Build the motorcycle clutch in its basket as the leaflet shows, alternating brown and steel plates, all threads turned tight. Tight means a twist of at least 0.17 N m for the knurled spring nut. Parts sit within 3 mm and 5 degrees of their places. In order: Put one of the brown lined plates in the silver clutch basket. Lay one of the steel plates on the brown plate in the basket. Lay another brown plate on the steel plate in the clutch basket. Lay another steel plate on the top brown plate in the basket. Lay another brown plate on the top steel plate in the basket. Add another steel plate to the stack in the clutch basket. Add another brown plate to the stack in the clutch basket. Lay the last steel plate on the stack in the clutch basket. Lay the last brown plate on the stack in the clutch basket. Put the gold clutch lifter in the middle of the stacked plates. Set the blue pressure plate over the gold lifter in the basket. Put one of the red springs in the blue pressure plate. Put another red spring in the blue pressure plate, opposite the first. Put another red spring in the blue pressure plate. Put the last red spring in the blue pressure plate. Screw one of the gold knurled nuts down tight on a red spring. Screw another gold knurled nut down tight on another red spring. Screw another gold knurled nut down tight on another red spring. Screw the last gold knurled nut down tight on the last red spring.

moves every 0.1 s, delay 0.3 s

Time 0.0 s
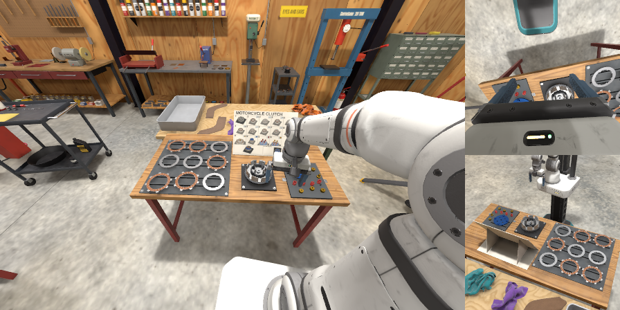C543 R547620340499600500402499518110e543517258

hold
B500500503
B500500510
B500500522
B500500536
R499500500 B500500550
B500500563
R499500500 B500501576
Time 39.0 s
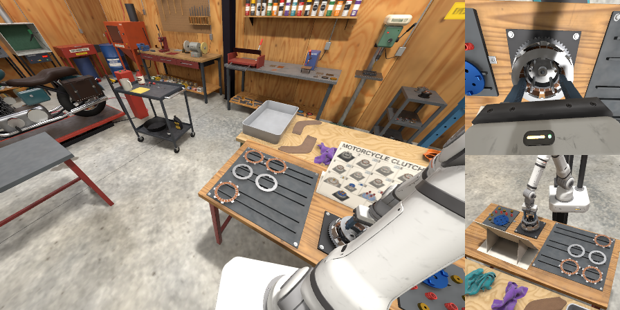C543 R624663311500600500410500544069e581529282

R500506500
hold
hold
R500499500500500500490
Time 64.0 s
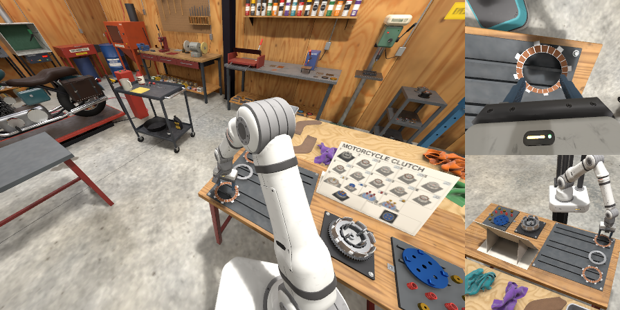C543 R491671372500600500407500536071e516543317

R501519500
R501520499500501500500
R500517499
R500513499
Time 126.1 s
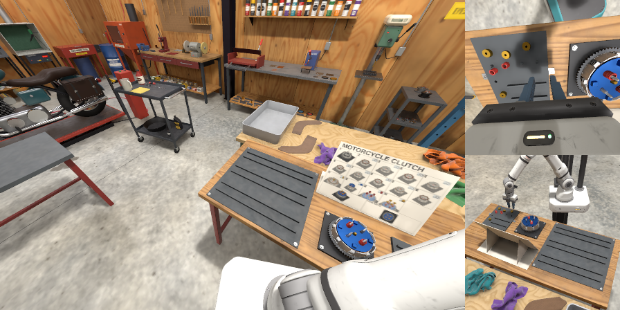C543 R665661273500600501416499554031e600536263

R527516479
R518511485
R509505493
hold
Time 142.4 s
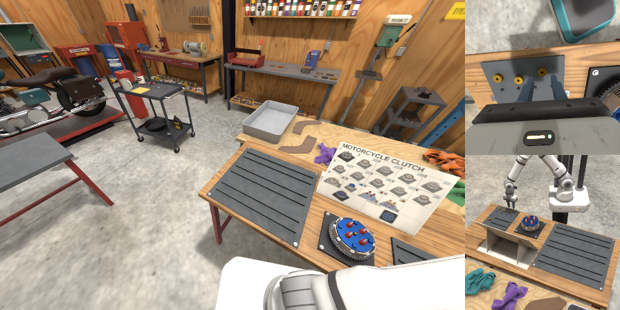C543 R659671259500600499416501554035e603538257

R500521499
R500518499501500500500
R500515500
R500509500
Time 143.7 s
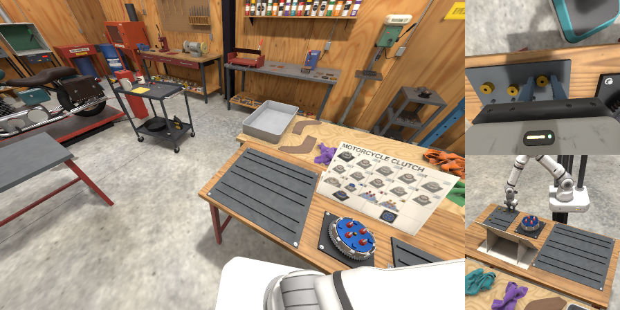C543 R659682259500600500416500554024e611544257

hold
R500491501
R499481503500498500500
R494473509500489500500
R489470517500478500500
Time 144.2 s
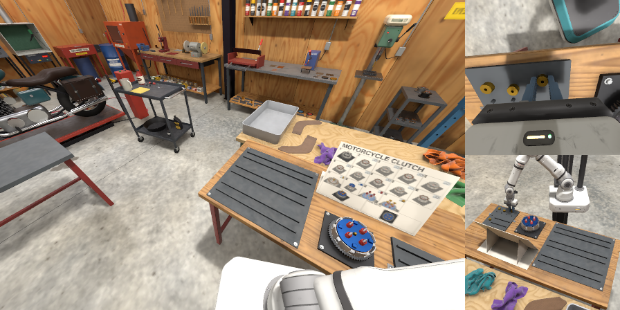C543 R659681259500600500416500554023e610544257

R485473525500467500500
R482477531500460501500
R480480534500457501500
R479480535500456500500
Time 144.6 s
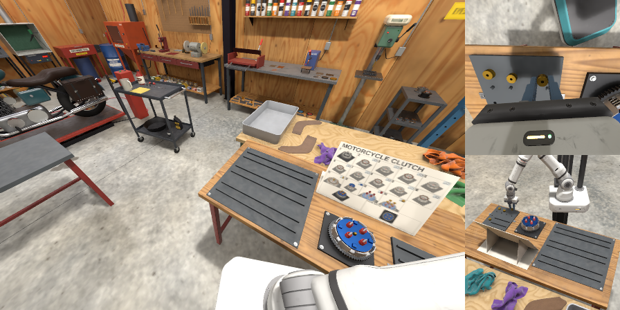C543 R656671264501600500406501534023e600536260

R479481535500456500500
R479481534500456501500
R479483534500456501500
R479485535501457500500
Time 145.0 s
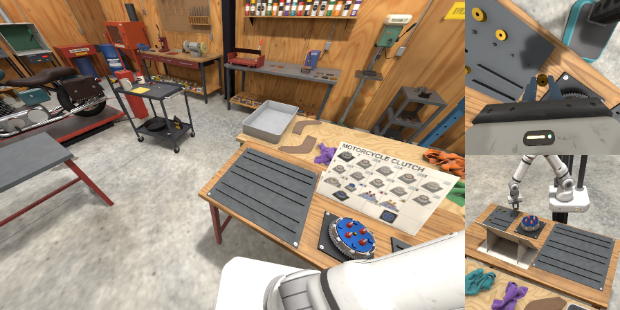C543 R646661280501600500406500465023e590530267

R478488536501457500500
R479491537500456501500
R479494537500456501500
R478497537500456501500
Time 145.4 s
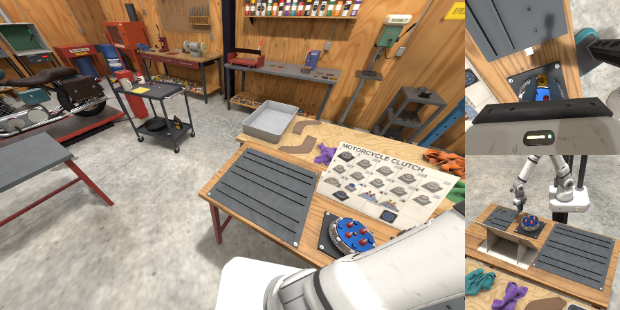C543 R638656293501600500439500421023e581526271

R477499537501457500500
R478501536501459500500
R482502529501466501500
R488501521500476501500
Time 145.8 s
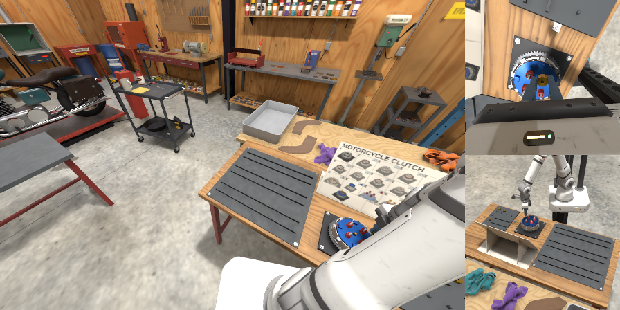C543 R628654311501600500507500400023e576526277

R494500511500487500500
hold
hold
hold
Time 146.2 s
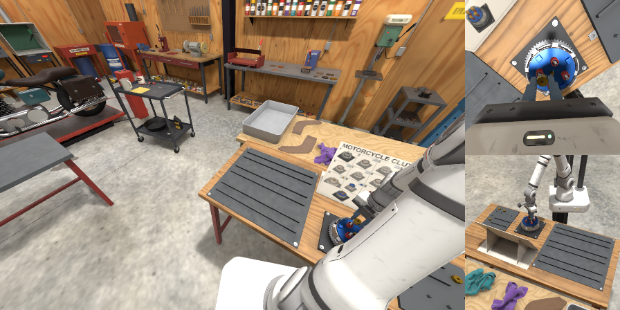C543 R622654320500600500542500409023e574526281

R500500500
R500501500
R499504499
R499508499
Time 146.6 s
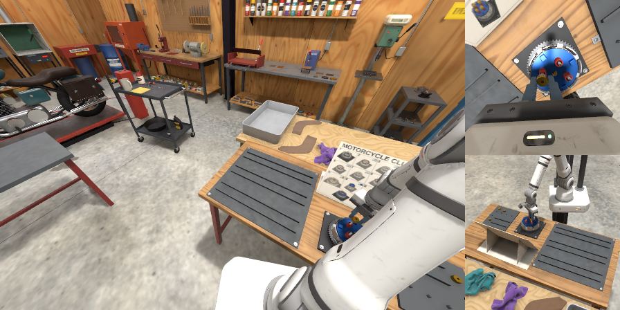C543 R622654320500600500543500410023e574526281

R499509499
R500509500
R500509500
R500509500
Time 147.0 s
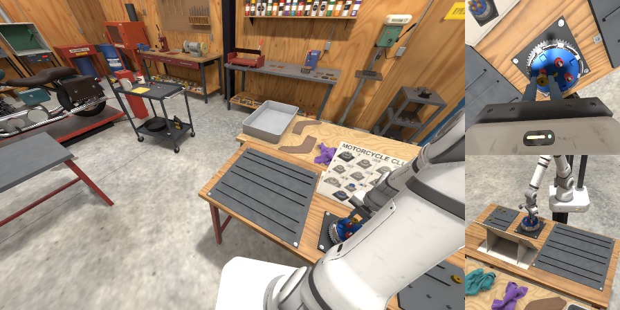C543 R622657320500600500543500410023e576527282

hold
hold
R500502500500523500500
R500502500501546500500
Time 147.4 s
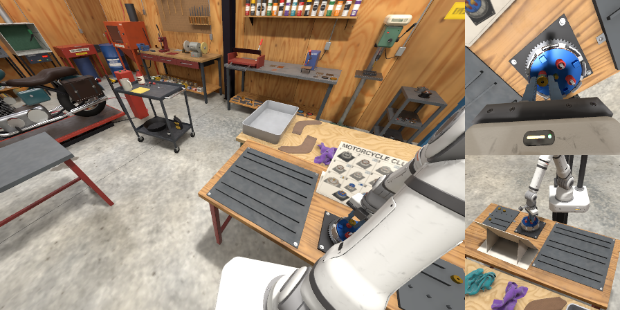C543 R622660320500600500543500410023e578528284

R500502500500557500500
R500502500500558500500
R500502500500558500500
R501502500500558500500
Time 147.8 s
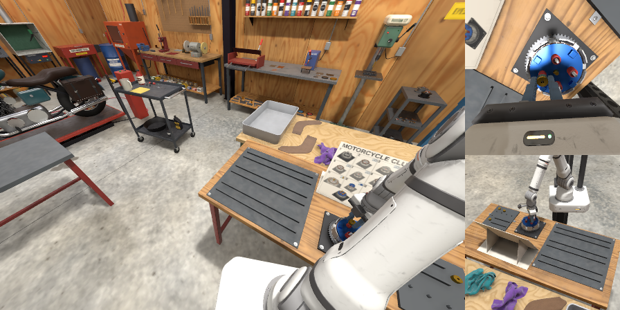C543 R622660320500600500493500400023e578528284

R500502500500558500500
R500502500500558500500
R500502500500558500500
R500502499500558499500
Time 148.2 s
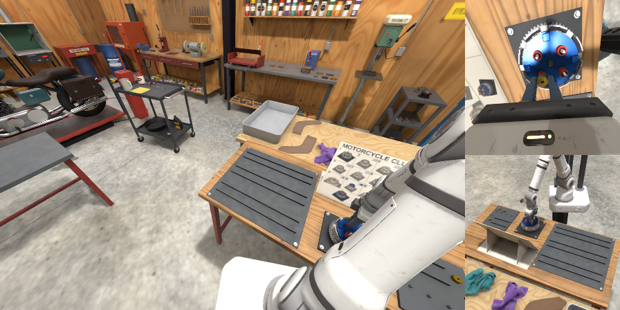C543 R622660320500600500415500447023e578528284

R500502499500558499500
R500502499500558500500
R500501499500558500500
R500501500500558500500
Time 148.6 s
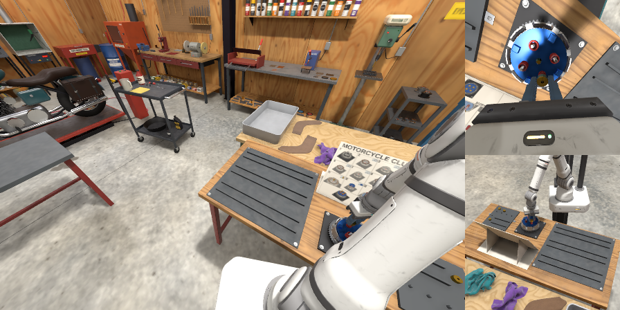C543 R622660320501600500404500526023e578528284

R500501500500558500500
R499501500500558500500
R499501500500558500500
R499501500500558500500
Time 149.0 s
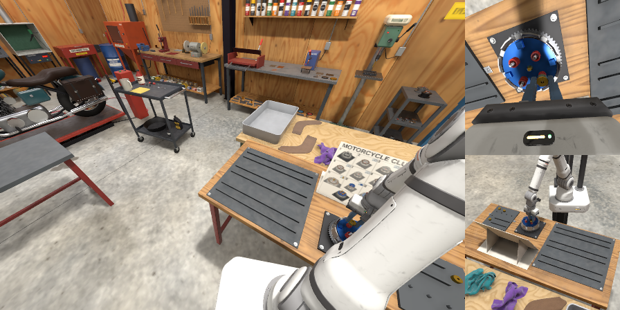C543 R622660320500600500445500584023e578528284

R499501500500558500500
R499501501500558500500
R499501501500558500500
R499501501500558499500
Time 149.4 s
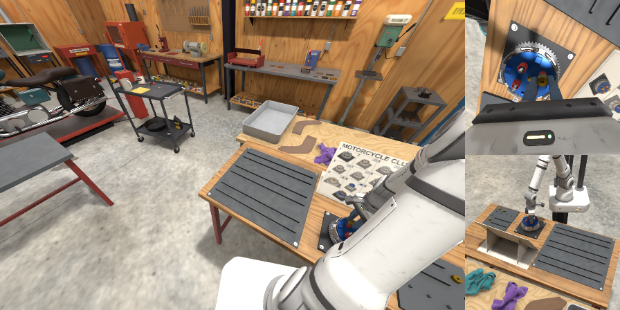C543 R622660320500600500525500597023e578528284

R500501501500559499500
R500501501500558500500
R500501502501558500500
R500501502501558499500
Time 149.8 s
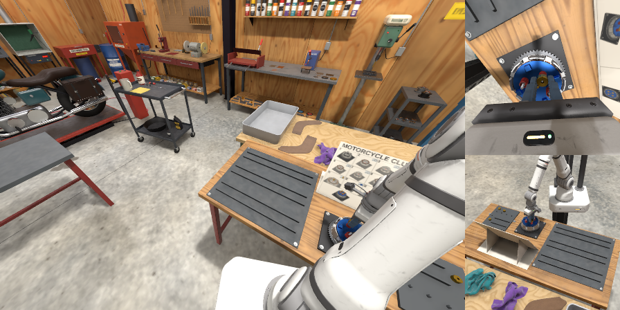C543 R622660320500600500589500547023e578528284

R500501502500558499500
R500501502500554500510
R501501501501535500509
R501501501501514500500
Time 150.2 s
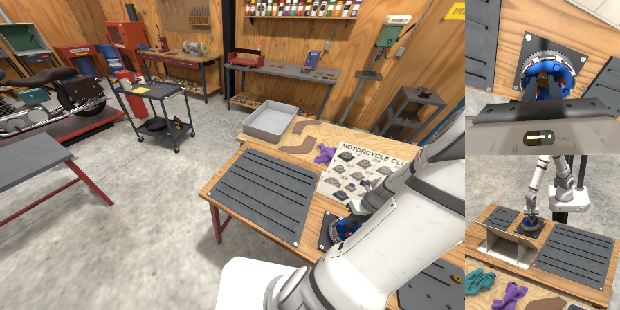C543 R622660320500600500594500466023e578528284

R500500500500503500500
R499499500500496500500
R499499500500476500500
R500500500500454500500
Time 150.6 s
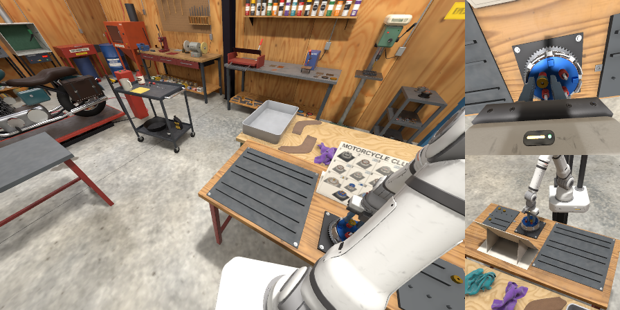C543 R622660320500600500579500439032e578529284

R500500500500442500500
R500500500500440500500
R500499500500440501500
R500499500500440501500
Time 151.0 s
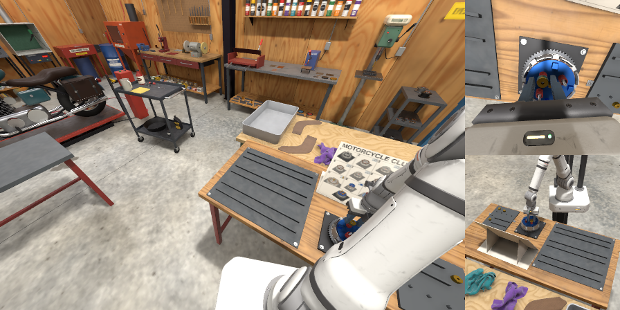C543 R622660320500600500599500489032e578528284

R500500500500440500500
R500500500500440500500
R500500500500440500500
R500500500500440500500
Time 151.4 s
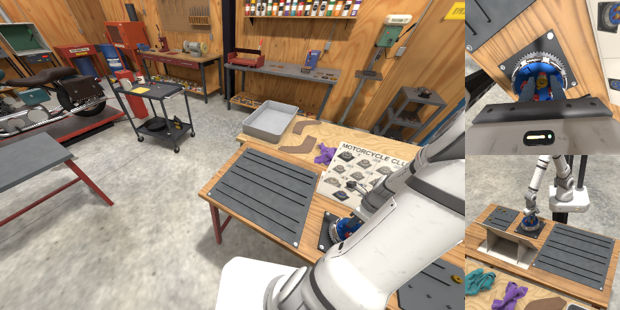C543 R622660320500600500572500569032e578528284

R500500499500440500500
R500499499499439501500
R500500500499439501500
R500500500500440500500
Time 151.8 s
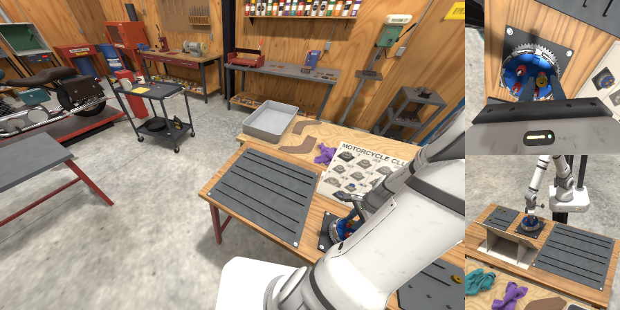C543 R622660320500600500494500600032e578528284

R500500500500440500500
R500499500500440500500
R500500500500440501500
R500500500500440501500
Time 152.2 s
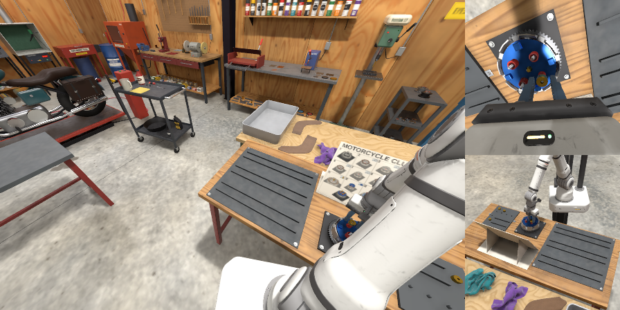C543 R622660320500600500419500559032e578528284

R500500500500440500500
R500500500500440500500
R500499500500440500500
R500499500500440500500
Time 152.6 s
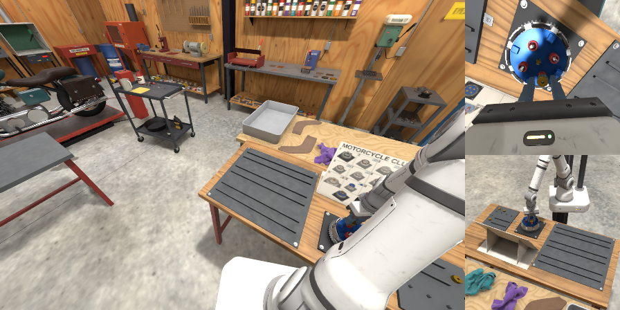C543 R622660320500600500403500476032e578528284

R500500500500440500500
R500500500500444500468
R500500500500464500500
R500500500500486500500
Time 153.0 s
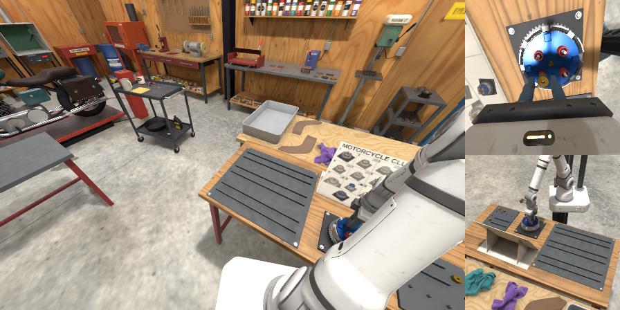C543 R622660320500600500465500406032e578528284

hold
R501500501500500500500
hold
hold
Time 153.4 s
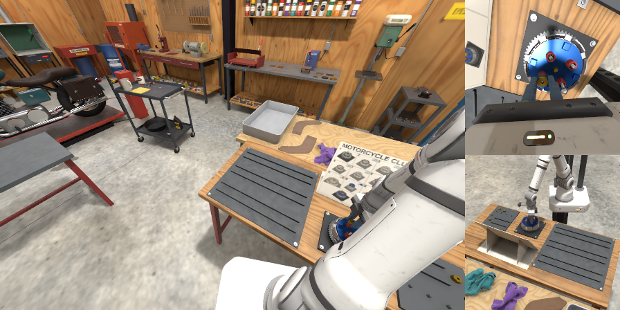C543 R622660320500600500487500401023e578528284

hold
R501500501500525500500
R501500501500549500500
R501500501500560500500
R501500501500561499500
R501500501500561499500
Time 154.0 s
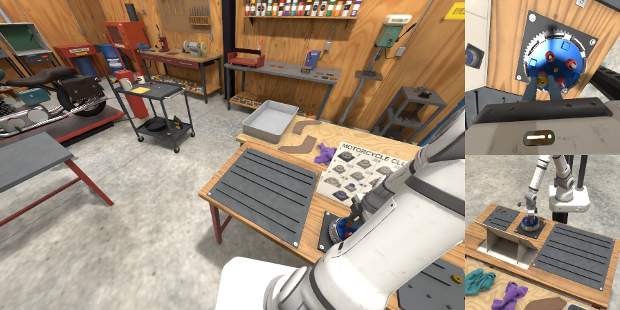C543 R622660320500600500465500406023e578528284

R501500501500561499500
R501500501500562499500
R501500501500562499500
R500500501501561499500
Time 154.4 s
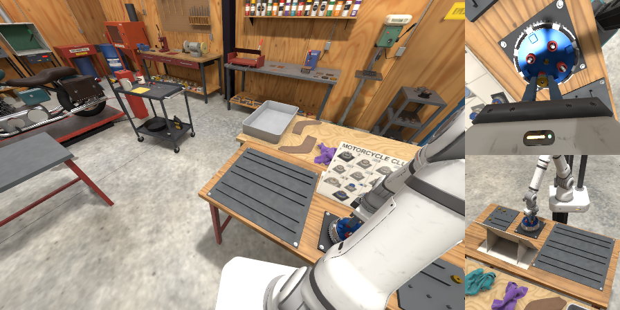C543 R622660320500600500406500466023e578528284

R500500501501561499500
R500500501500561499500
R500500501500562500500
R500500501500562499500
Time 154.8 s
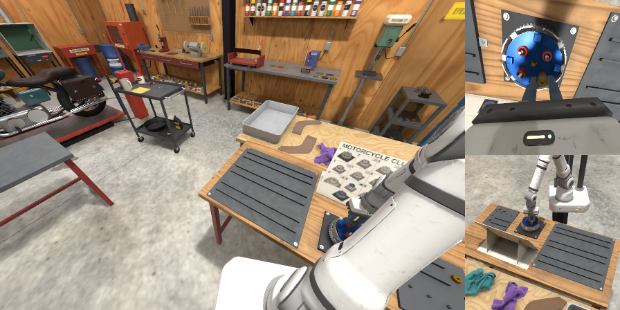C543 R622660320500600500419500559023e578528284

R500500501500561499500
R500500501500561500500
R500500501500561500500
R500500501500561500500
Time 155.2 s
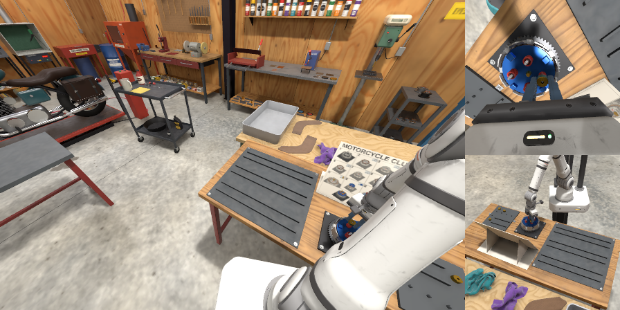C543 R622660320500600500494500600023e578528284

R500500501500561499500
R500500501500562499500
R500500501500562499500
R500500501501561499500
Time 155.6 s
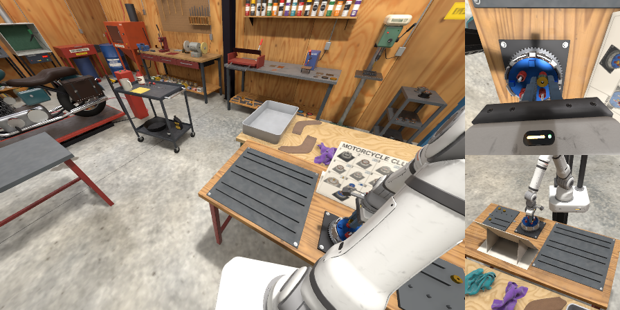C543 R622660320499600500564501577023e578528284

R500500501501561499500
R500500501500561499500
R500500501500557499510
R500500501500537499509
